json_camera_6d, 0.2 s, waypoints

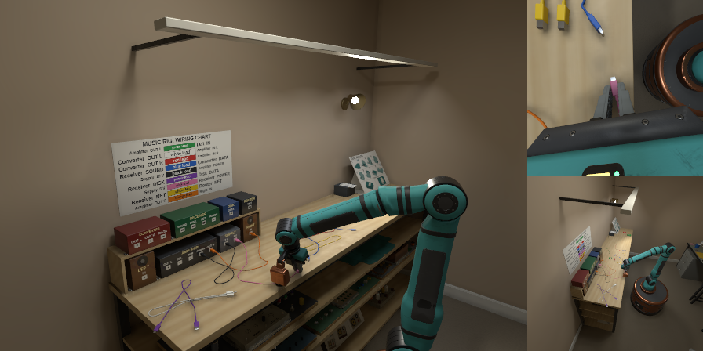R 146 393 1401, 25 79 55, 83 12 -55, 12. Camera 733, -1 -97 -24
{"arm": {"position": [0.146, 0.393, 1.401], "rotation": [0.501, -0.595, 0.628, 0.828, 0.120, -0.547], "gripper": 0.012}}

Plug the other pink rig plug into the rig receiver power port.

{"arm": {"position": [0.142, 0.375, 1.398], "rotation": [0.487, -0.597, 0.637, 0.838, 0.116, -0.533], "gripper": 0.000}}
